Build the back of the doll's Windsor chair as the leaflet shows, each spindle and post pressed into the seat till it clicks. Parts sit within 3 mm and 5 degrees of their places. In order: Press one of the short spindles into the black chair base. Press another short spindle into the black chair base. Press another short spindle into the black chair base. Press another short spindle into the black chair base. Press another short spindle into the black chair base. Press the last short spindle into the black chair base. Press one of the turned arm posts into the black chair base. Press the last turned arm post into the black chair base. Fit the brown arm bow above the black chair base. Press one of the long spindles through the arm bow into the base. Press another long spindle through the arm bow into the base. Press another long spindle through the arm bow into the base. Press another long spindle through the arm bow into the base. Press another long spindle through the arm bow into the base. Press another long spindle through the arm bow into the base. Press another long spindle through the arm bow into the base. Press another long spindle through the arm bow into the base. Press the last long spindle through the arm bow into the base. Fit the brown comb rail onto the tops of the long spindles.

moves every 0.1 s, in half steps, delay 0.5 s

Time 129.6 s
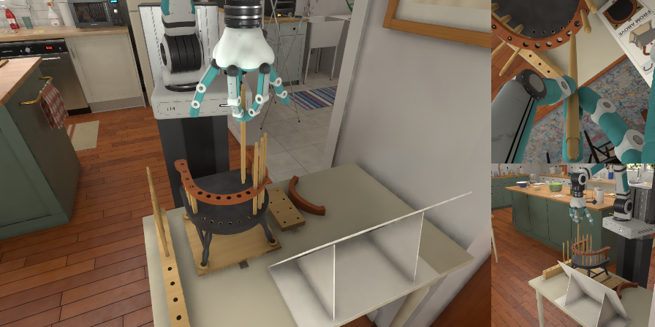C535 R499555371499600499531499405003t500490645i600467640m506507646r495507646l411471645e455465460

R498498501498498499500
hold
R498498501500500500500
R498504501
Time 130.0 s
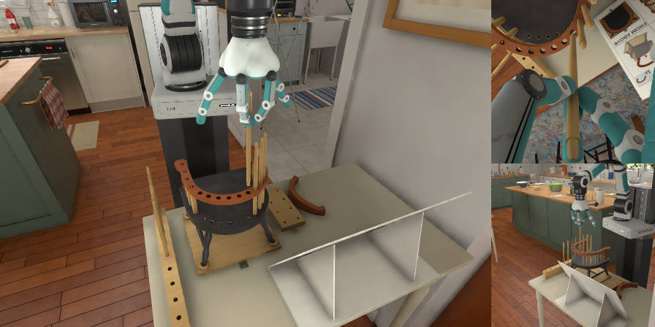C535 R500558372500600499534499406003t500490645i600467640m506507646r495507646l411471645e456465460

R499512498
R499518498
R498520499
R498516501
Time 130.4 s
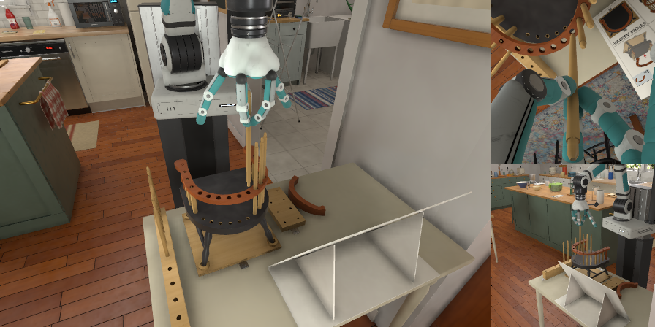C535 R500558372500600498535498406003t500490645i600467640m506507646r495507646l411471645e455465460

hold
hold
Rt500525481r513478482
hold
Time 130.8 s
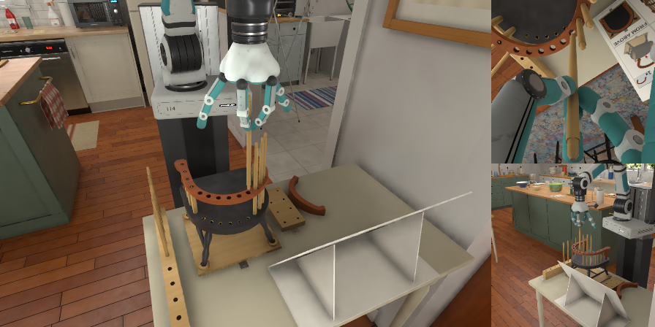C535 R500561371500600499535499406003t500490645i600467640m506507646r495507646l411471645e456466458

R497502503
R496508505
R495512505
R495514503
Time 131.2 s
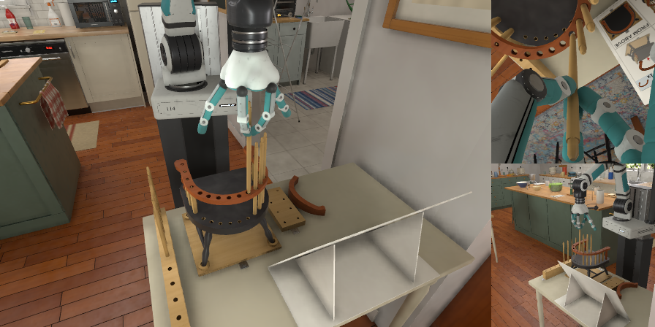C535 R500563371500600499535499406003t500490645i600467640m506507646r495507646l411471645e456466458

R498520501
R499530502
R498540501
R498548501
